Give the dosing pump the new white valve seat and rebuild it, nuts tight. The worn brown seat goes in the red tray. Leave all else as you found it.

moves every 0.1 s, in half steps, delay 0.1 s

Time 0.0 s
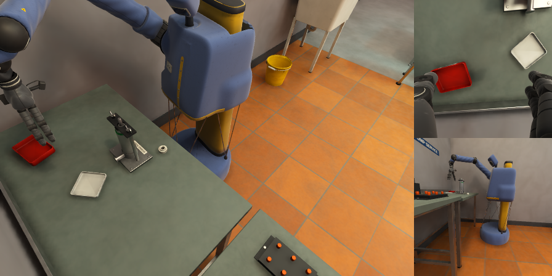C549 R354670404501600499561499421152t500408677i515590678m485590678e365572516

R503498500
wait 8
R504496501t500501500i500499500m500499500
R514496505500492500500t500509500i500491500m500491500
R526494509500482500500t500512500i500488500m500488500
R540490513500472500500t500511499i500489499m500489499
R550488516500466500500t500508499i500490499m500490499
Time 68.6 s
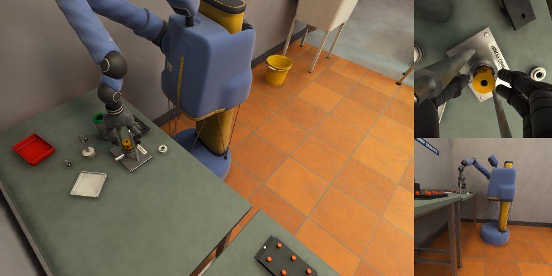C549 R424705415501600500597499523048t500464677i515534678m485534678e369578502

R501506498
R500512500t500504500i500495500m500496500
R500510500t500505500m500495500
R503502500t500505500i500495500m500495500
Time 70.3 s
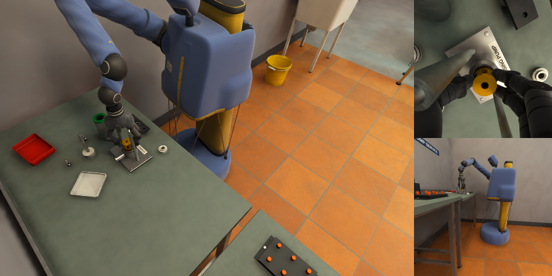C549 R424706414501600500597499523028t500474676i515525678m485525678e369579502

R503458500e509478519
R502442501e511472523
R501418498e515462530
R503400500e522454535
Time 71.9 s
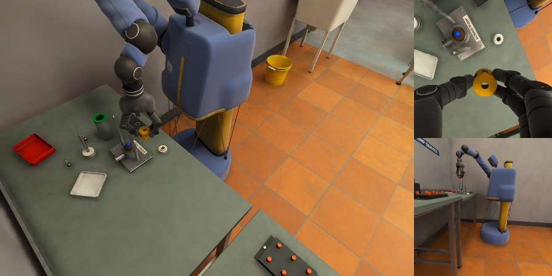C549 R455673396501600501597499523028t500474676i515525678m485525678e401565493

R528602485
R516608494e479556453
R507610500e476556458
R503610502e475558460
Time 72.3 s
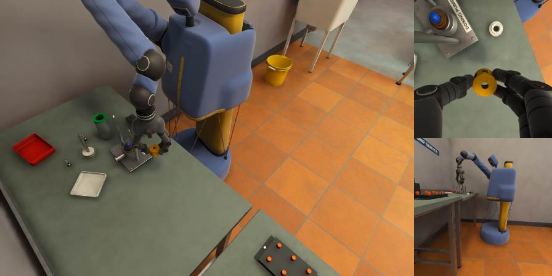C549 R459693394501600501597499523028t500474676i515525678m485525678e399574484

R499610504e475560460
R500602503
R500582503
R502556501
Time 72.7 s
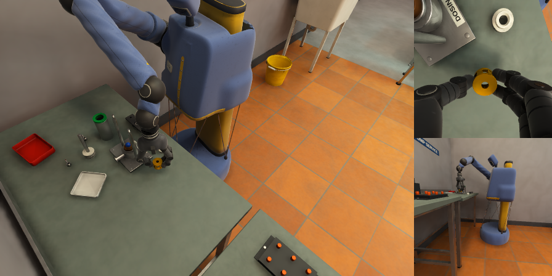C549 R459715394501600501597499523028t500474676i515525678m485525678e395585476

R500530503
R500516503
hold
hold
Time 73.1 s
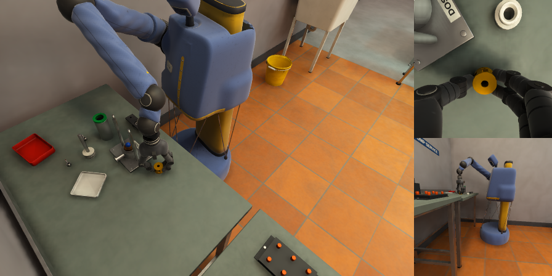C549 R459722394501600500597499523028t500474676i515525678m485524678e394591473

hold
Rt500508497i500493498m500494498
R502500501t500503499i500498499m500498499
Rt500499500i500501500m500501500
R502498501t500498500i500502500m500502500
R502496501t500497500i500503500m500503500
R502490501t500499500i500501500m500501500
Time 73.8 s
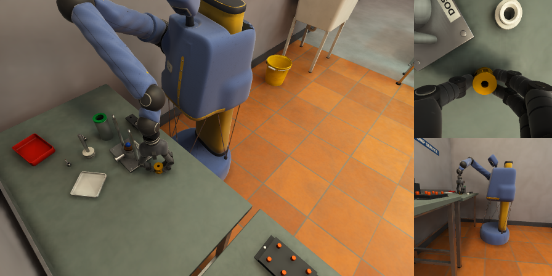C549 R459722394501600500597499523032t500472676i515527678m485527678e394591473

R502476501t500495500i500505500m500505500
R502458501t500493500i500507500m500507500
R500434503e510462524
R499414502
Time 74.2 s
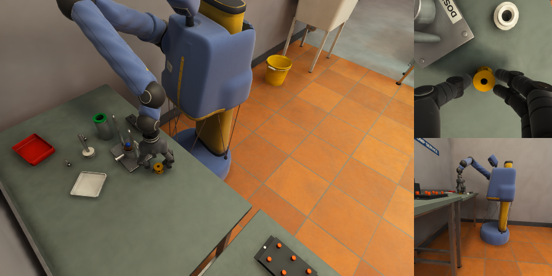C549 R459716394501600500597499523044t500466676i515532678m485532678e395586476

R502398501
R502392501t500499500
R498390503e521444542
R491390506
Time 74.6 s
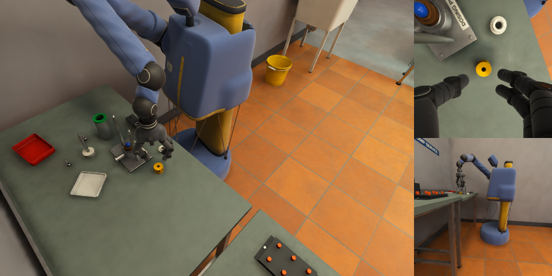C549 R459695394501600500597499523048t500464676i515534678m485534678e398575484

R481394513
R465400522
R444412534
R431430542
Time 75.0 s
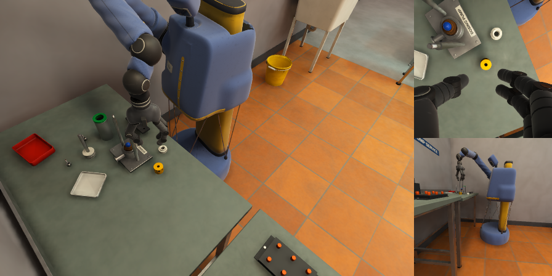C549 R455676396501600500597499523048t500464676i515534678m485534678e398566493

R421448549e463466569
R417464554
R417488554
R420518551
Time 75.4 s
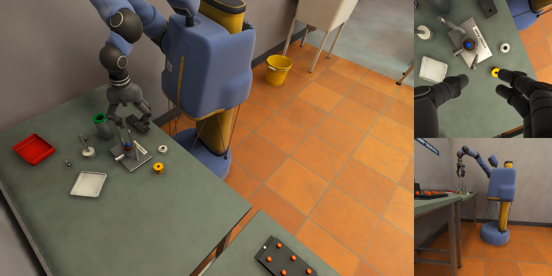C549 R437664407501600500597499523048t500464676i515535678m485534678e387559511

R439554538
R461580524e454532499
R482600512
R497604505500500503500
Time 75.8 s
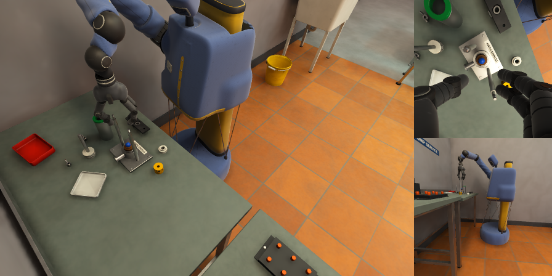C549 R424677414501600500597499523048t500464676i515534678m485534678e376565512

R503608502
R502604501e473552459
R503588500e478544465
R504570501e483536473
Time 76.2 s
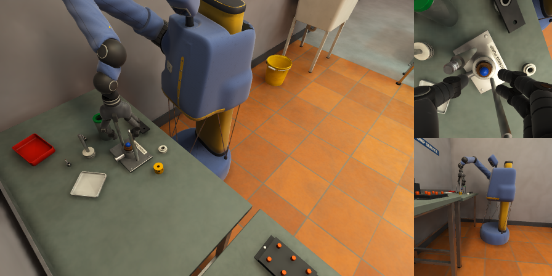C549 R424699415500600501597499523048t500464676i515534678m485534678e370575504

R504552501
R503538500
R502520501
R502506501
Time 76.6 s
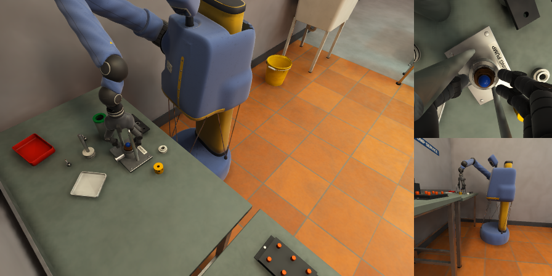C549 R424709415500600500597500523048t500464676i515534678m485534678e369580501

hold
hold
R503504500
R504510498t500504500i500497500m500497500
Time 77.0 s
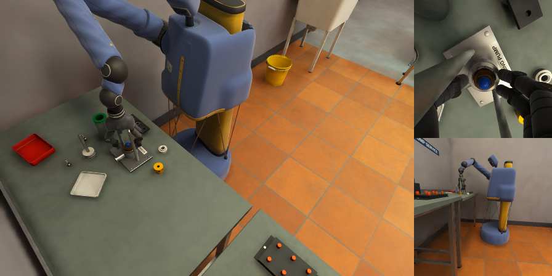C549 R424710415500600500597500523048t500464676i515534678m485534678e368581500

Ri500496500m500496500
R503502500t500504500i500496500
Rt500504500i500496500m500496500
Rt500504500i500496500m500496500
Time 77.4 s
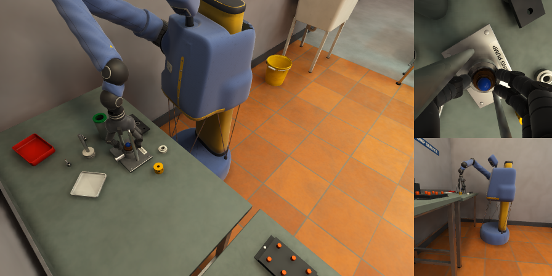C549 R424711414500600500597500523039t500468676i515530678m485530677e368581500

Rt500504500i500496500
Rt500504500i500496500m500496500
Rt500504500i500496500
Rt500501500i500499500m500500501
Rt500504498i500497499m500498499
Rt500508497i500495498m500494498
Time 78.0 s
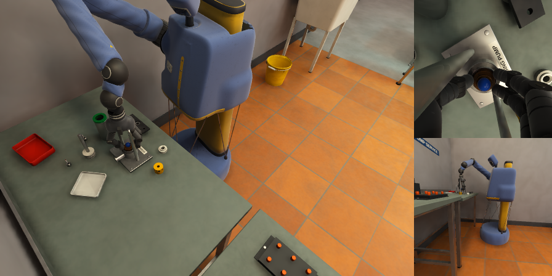C549 R424711414500600500597500523033t500472677i515527678m485528678e368581500

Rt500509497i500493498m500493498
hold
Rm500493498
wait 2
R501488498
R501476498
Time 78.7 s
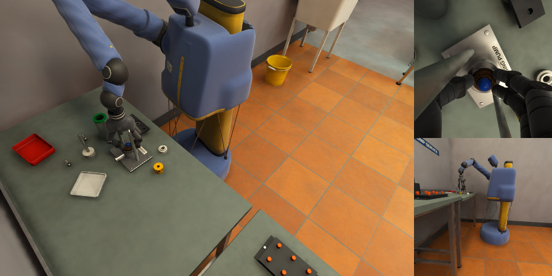C549 R424711414500600500597500523031t500473676i515526678m485527678e368581500

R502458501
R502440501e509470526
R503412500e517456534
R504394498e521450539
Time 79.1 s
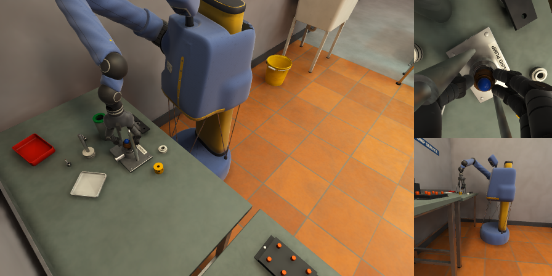C549 R424704415500600500597500523031t500473676i515526678m485527677e369577503

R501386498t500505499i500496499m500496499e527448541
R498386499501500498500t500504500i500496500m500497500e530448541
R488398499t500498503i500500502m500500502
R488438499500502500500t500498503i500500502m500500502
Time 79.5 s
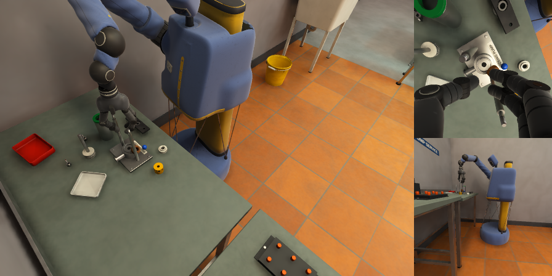C549 R423678415501600500597499523013t500483674i515518676m485519676e376564514

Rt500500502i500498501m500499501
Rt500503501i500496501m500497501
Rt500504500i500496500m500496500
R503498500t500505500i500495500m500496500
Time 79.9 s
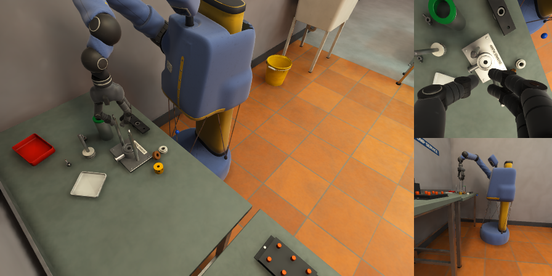C549 R422674414501600500598499522012t500482677i515517678m485518678e376563515

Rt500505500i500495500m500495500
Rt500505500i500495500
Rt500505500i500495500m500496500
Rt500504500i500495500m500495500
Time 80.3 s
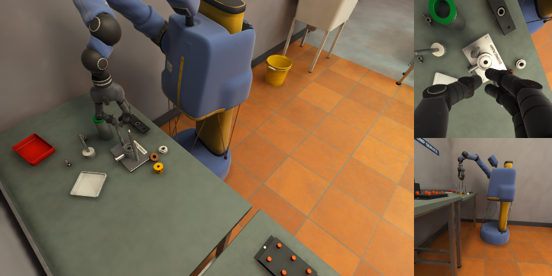C549 R422673415501600500598499522001t500489677i515511678m485513678e376563515

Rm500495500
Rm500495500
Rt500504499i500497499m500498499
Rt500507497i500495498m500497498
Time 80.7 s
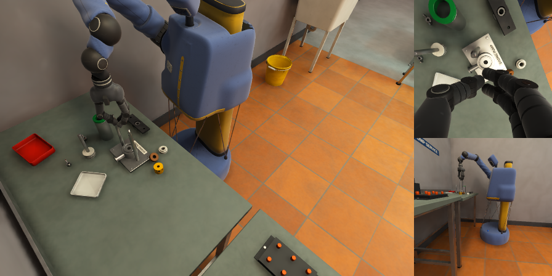C549 R422674414501600500598499522000t500492677i515507678m485508678e376563515

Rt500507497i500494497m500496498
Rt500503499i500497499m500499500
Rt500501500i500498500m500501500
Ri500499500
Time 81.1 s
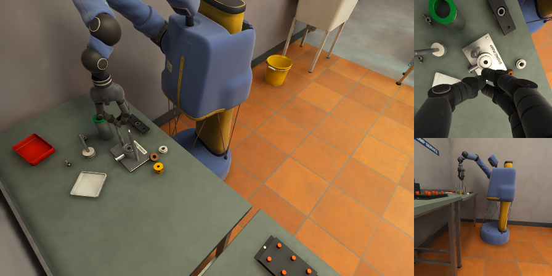C549 R422674414501600500598499522000t500493676i515506678m485508677e376563515

Rt500500499
hold
Rt500501499m500499500
Rt500502500i500498499
R507492500t500498500i500502499m500503500
R512484501500502500500t500485501i500515500m500514501
R529494504500506500500t500480501i500526501m500524501
R549518508500510500500t500475500i500525500m500523500
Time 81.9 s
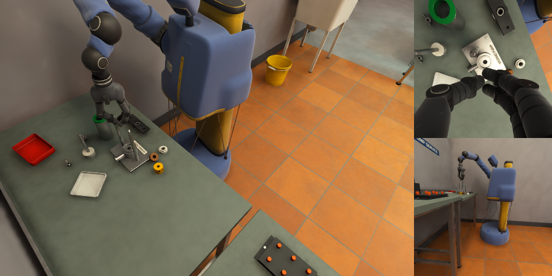C549 R423672415501600500598499522000t500489676i515510678m485512678e377562516

R568542512502512501500i500516500m500515500
R581556514502516501500e502528455
R591562513500518500500e506532450
R593564514500518500500e508534444
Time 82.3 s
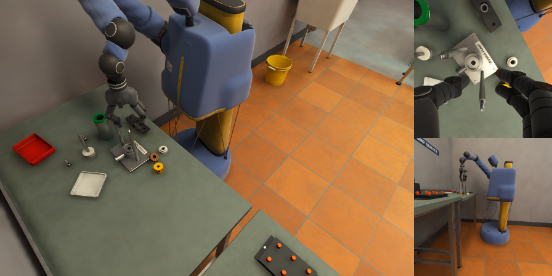C549 R437681417501600500599499511048t500464676i515534678m485534678e378567507

R589564517500516500500e510538441
R586566514500516500500e511540439
R572580512501514498500e510548438
R553588508501510498500
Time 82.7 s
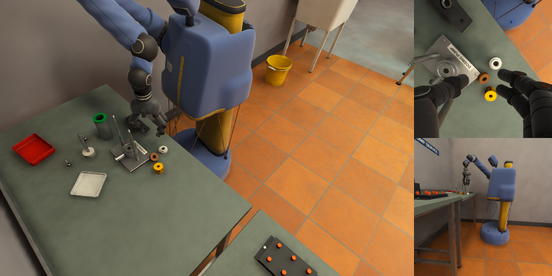C549 R453693420500600500600500500048t500464676i515535678m485535678e381573497

R530582506
R515562503498502499500
R503534502
R500512503
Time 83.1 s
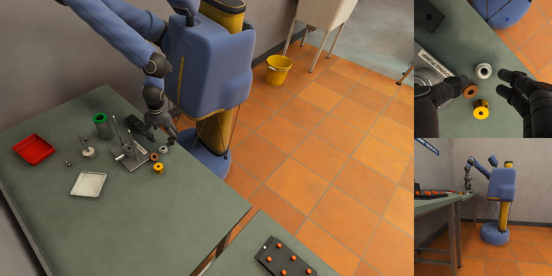C549 R460710421501600501600499495048t500464676i515535678m485535678e382582487

hold
hold
hold
hold
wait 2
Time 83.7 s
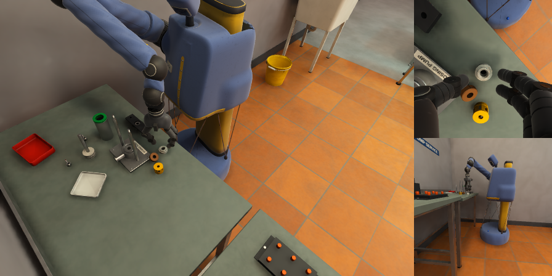C549 R460712421501600500600499495048t500464676i515535678m485535678e381583486

R500498500
hold
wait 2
R503510502
R503524502
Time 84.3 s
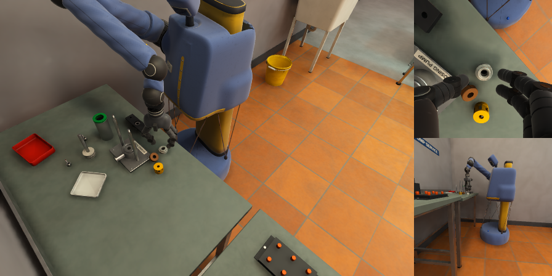C549 R460712421501600500600499495048t500464676i515535678m485535678e381583486

R502540501e500522483
R502546501e499524480
R502540501
R502528501
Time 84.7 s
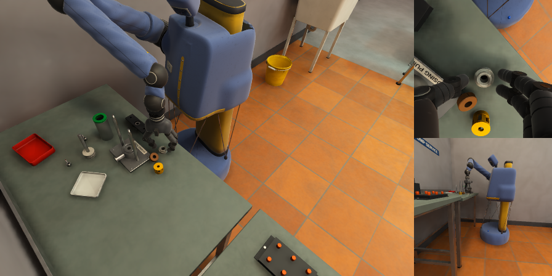C549 R460721421501600500600499495048t500464676i515535678m485535678e381588482

R502512501
hold
hold
Rt500504500i500495500m500495500
hold
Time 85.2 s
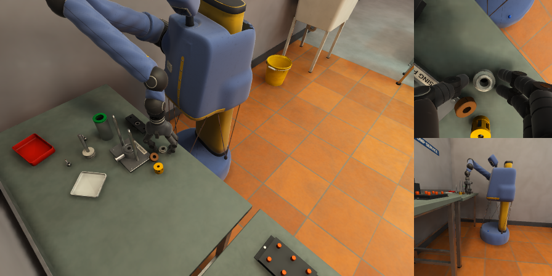C549 R460723421501600500600499495048t500464676i515535678m485535678e381589481

Rt500504500i500495500m500495500
Rt500504500i500495500m500495500
Rt500504500i500495500m500495500
Rt500504500i500495500m500495500
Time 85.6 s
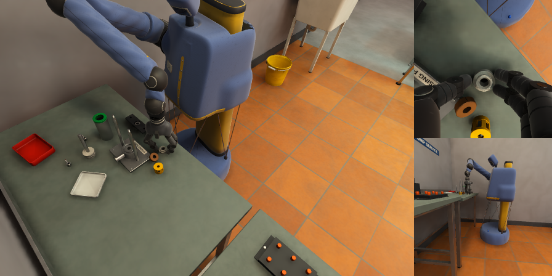C549 R460723421501600500600499495035t500470676i515527678m485527678e381589481

Rt500504500i500495500m500495500
Rt500500501i500499500m500499500
Rt500504499i500497499m500497499
Rt500508497i500495498m500495498
Rt500510497i500493498m500493498
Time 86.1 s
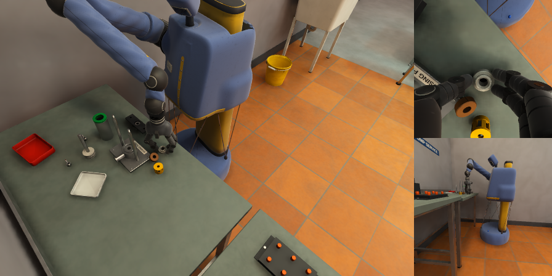C549 R460723421501600500600499495032t500471677i515525678m485526678e381589482

Rt500509497m500493498
Rt500510497i500493498m500492498
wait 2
R502486501
R500468500
R490442497500498500500
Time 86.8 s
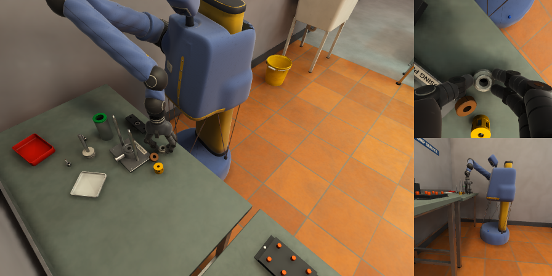C549 R460721421501600500600499495030t500472676i515525678m485525678e381589482

R476424495500496500500e493456544
R448424490500490500500
R426440487500482500500
R407458483500478500500
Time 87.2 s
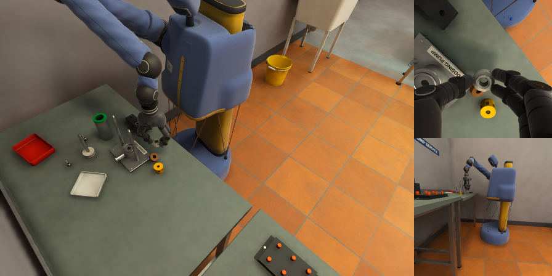C549 R453707420501600500600499501030t500472676i515525678m485525678e379581490

R400468483500478500500e471480548
R402472482502478501500e476480544
R414480486502480501500e480486535
R435504488499486502500
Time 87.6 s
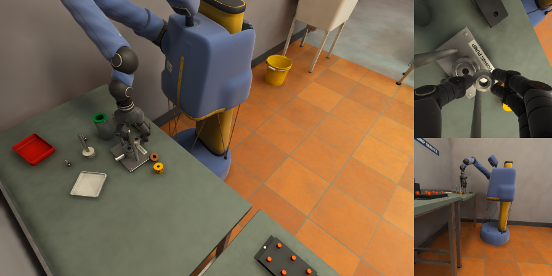C549 R430701416502600500598498518030t500472676i515525678m485525678e371576502

R459528493499490502500
R482540494
R495536497
R503522500
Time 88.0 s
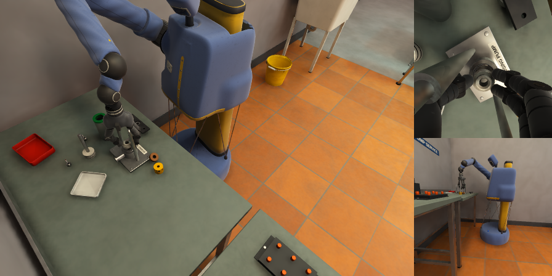C549 R424707414501600500597499523030t500472676i515525678m485525678e369579502

hold
hold
hold
hold
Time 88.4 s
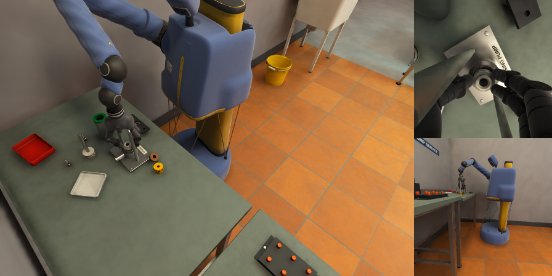C549 R424709414501600500597499523030t500472676i515525678m485525678e368580501

R504502501499500502500
R506506502
R506510502
R504510501
R503506500
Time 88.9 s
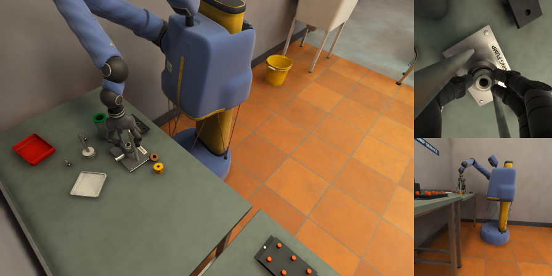C549 R424710415500600499597500523030t500472676i515525678m485525678e368581500

hold
hold
Rt500505499i500496499m500496499
R502500501t500501500i500499500m500499500
R502498501t500499500i500502500m500502500
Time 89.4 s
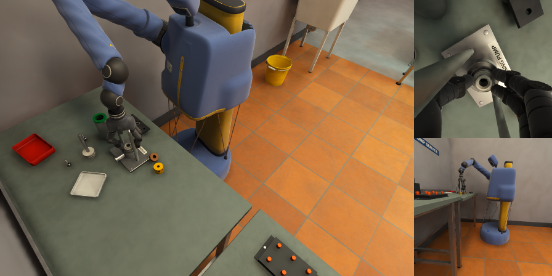C549 R424711415501600499597500523031t500472676i515525678m485525678e368581500

R503496500t500497500i500503500m500503500
R503494500t500496500i500504500m500504500
R503494500t500494500i500507500m500507500
Rt500496500e495508497
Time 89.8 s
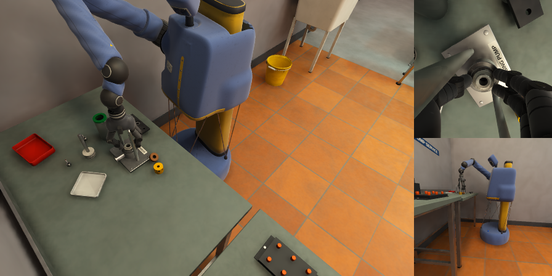C549 R424710415500600499597500523037t500469677i515528678m485528678e368581500

R503496500e484524491
Ri500502500e475536490
Re474540489
R503490500t500499500i500502500m500501500e486520495
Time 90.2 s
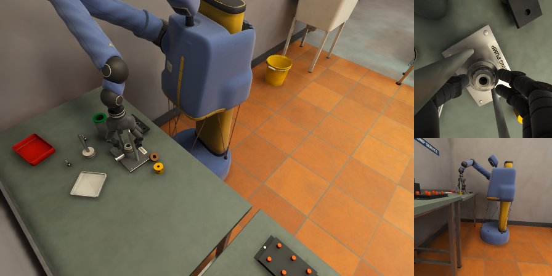C549 R424710415500600499597500523046t500465677i515533678m485534678e365585500

R504474501e500496503
R503456500
R503434500
R503418500
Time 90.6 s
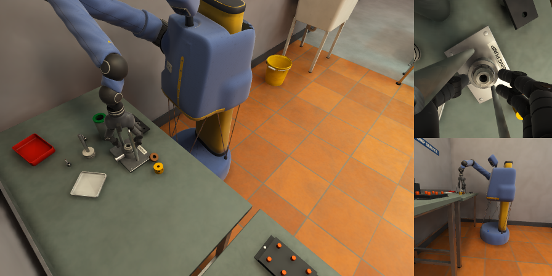C549 R424705415500600499597500523048t500464677i515535678m485535678e364584501

R501404498e527450531
R506396499502496501500
R512390496502492504500
R522400493502484504500
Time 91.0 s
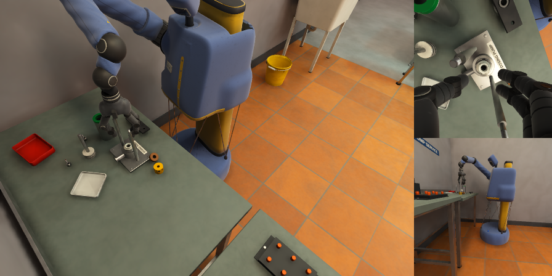C549 R425686415500600499597500524048t500464677i515535678m485535678e369574508

R531416490504474505500
R540438489504468505500e571452497
R543460489505466506500
R543478489505464506500
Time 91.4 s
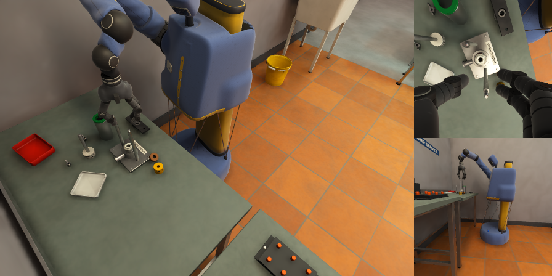C549 R430669413497600501592502539048t500464677i515535678m485535678e382563510

R543494489505464506500
R541502487507464505500
R541504490507464505500
R541506490505464503500
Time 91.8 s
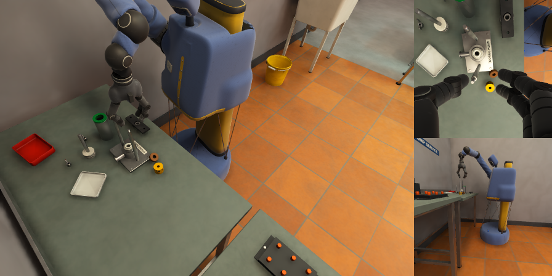C549 R438667411492600504578504562048t500464677i515535678m485535678e395558506

R541512490505464503500
R541522490507466505500
R541538490507466505500
R541558490508466503500e526526453
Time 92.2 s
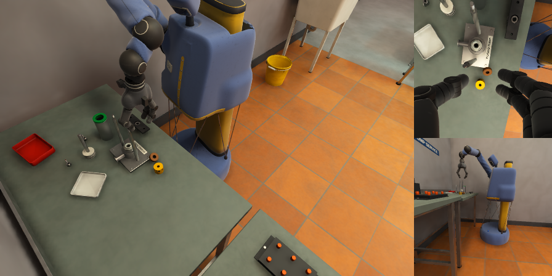C549 R448671409487599506557503582048t500464677i515535678m485535678e408557499

R535580493506472502500e490556434
R525596496503478502500e474568430
R512598496502488501500
R507594500e469566446
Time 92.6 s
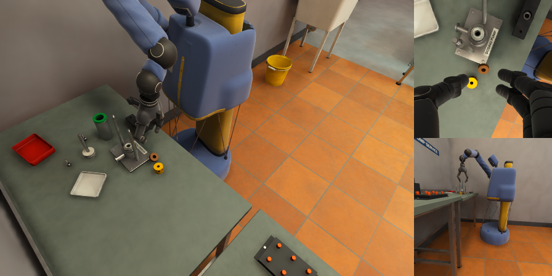C549 R453685407485599507542500591048t500464677i515535678m485535678e407565489

R505590503500498500500e468564452
R502590504e463570452
R500574503e471560462
R502554501
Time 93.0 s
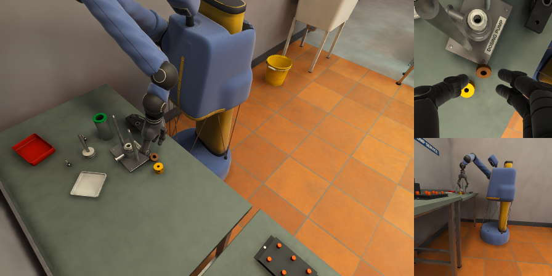C549 R454707407484598508540499592048t500464677i515535678m485535678e400581477

R502526501
hold
hold
hold
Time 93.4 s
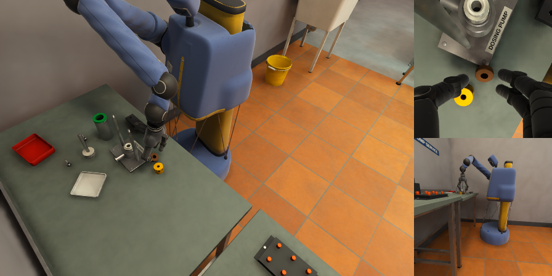C549 R454713407484598507540500592048t500464677i515535678m485535678e399584475

R498508503500504500500
R497518505498506499500
R495530504
R494536505
